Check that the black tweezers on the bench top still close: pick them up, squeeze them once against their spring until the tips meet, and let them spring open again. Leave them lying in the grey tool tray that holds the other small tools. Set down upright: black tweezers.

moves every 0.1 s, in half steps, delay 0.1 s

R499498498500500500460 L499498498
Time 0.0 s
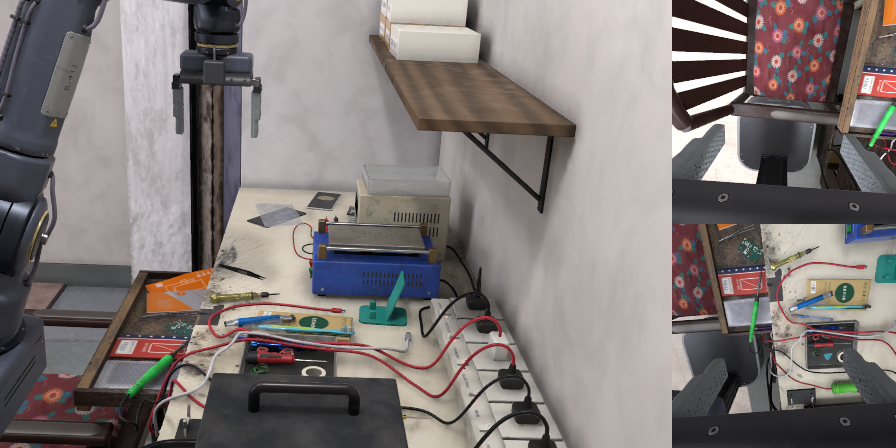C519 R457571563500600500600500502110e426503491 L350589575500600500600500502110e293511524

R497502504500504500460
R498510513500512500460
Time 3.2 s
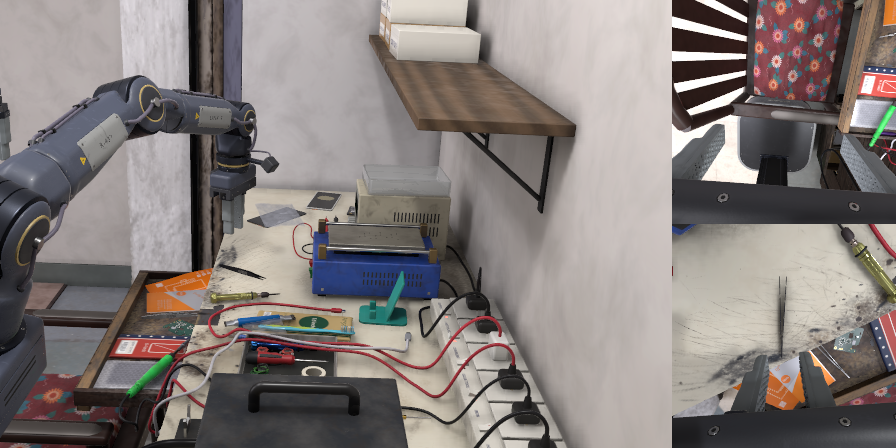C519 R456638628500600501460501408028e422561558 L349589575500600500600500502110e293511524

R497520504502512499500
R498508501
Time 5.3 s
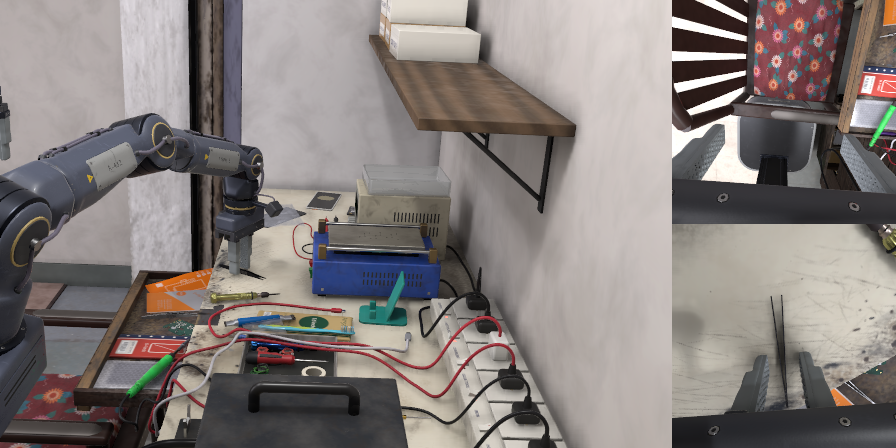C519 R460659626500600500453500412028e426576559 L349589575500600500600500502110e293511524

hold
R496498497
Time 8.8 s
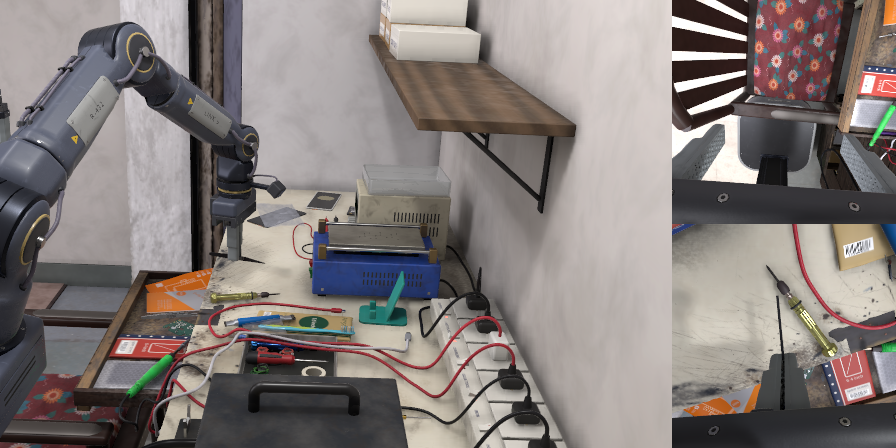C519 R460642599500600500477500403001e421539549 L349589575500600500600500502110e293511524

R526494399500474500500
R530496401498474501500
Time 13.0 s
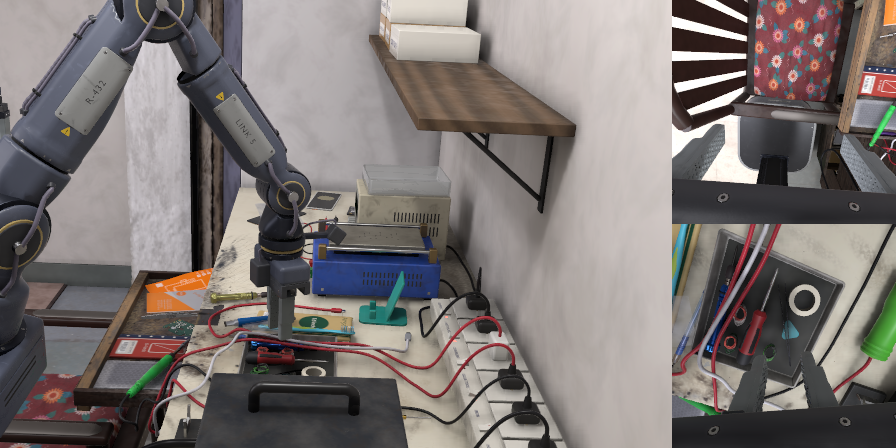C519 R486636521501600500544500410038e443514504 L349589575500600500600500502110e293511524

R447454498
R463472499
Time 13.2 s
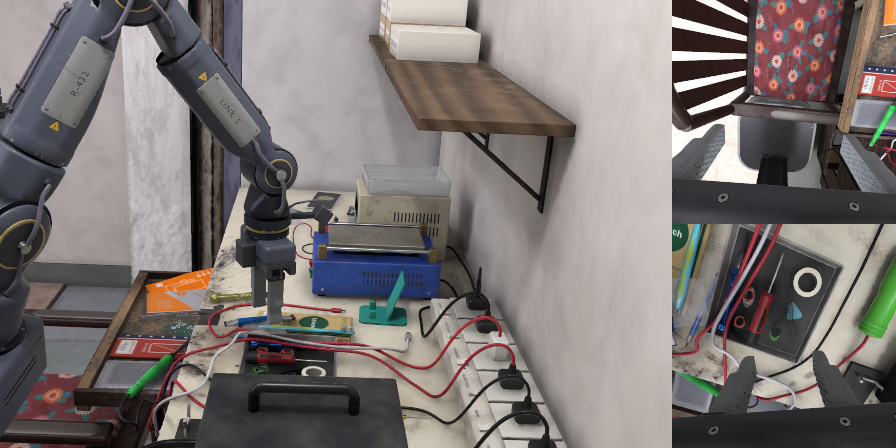C519 R480629521501600500544500410053e436509498 L349589575500600500600500502110e293511524

R481486498
hold
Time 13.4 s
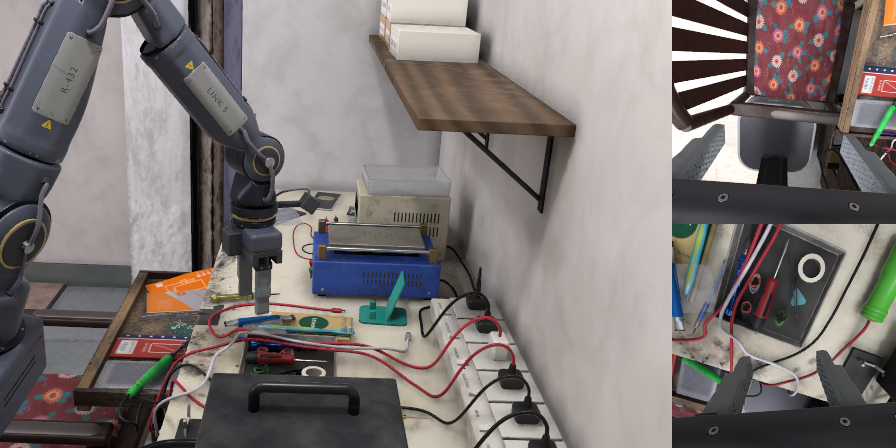C519 R476626521501600500544500410060e434507494 L349589575500600500600500502110e293512524

hold
hold
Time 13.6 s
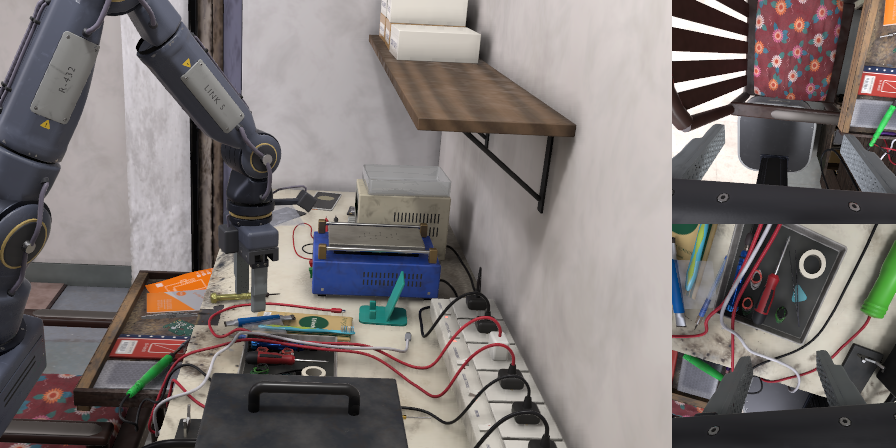C519 R475626521500600500544500410060e433506494 L350589575500600500600500502110e293512524

R497498499
hold
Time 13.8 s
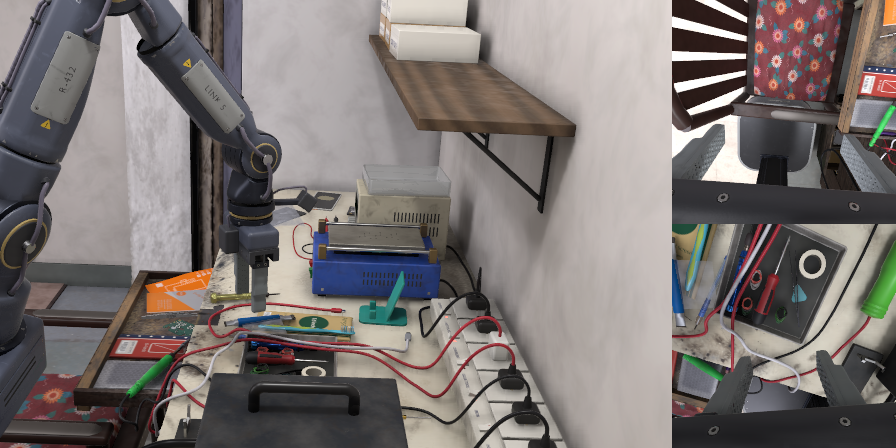C519 R475626521500600500544500410060e433506494 L350589575500600500600500502110e293512524

hold
hold
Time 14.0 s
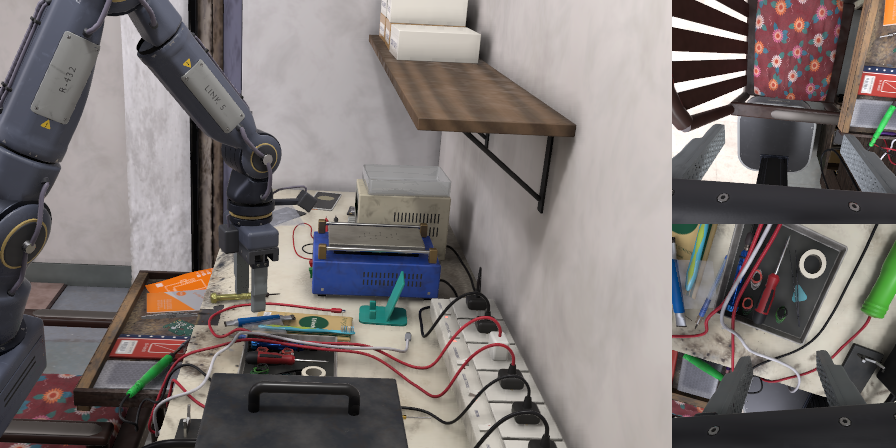C519 R475626521500600500544500410060e433506494 L349589575500600500600500502110e293511524

hold
hold
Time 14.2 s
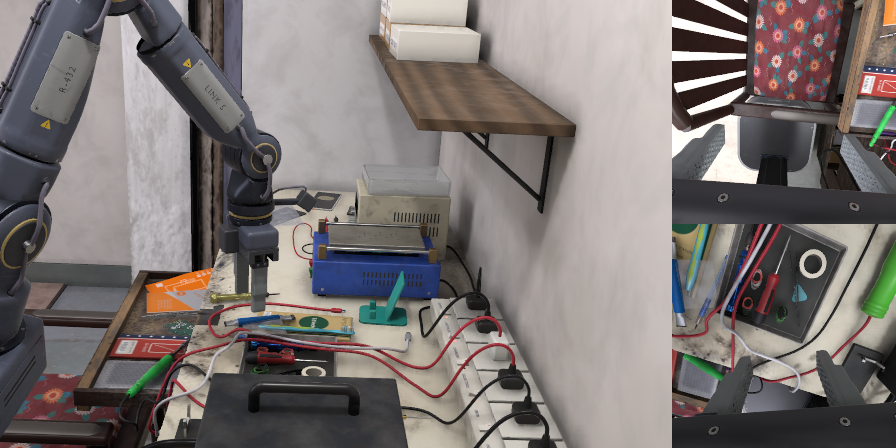C519 R475626521500600500544500410060e433506494 L349589575500600500600500502110e293511524

done
